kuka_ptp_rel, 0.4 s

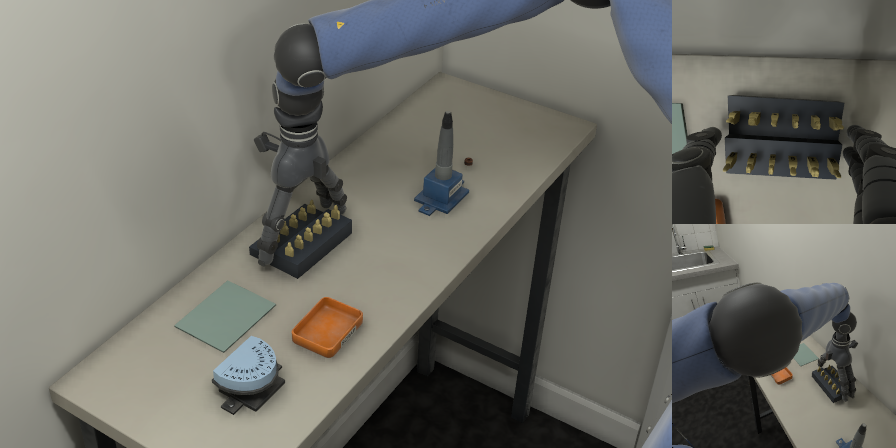R joints 115 16 -126 82 -64 28 -126, 893 -80 38, 0 1 -100, 20 -98 -1, 152, tips 0 -92 177, 15 90 178, -15 90 178. Torso joints 571. Base. Camera -181 795 1126, 59 -52 -62, -67 -75 0

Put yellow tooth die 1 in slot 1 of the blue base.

PTP_REL {A1 -0.77, A2 0.00, A3 -0.14, A4 -0.05, A5 0.49, A6 -0.65, A7 0.12}
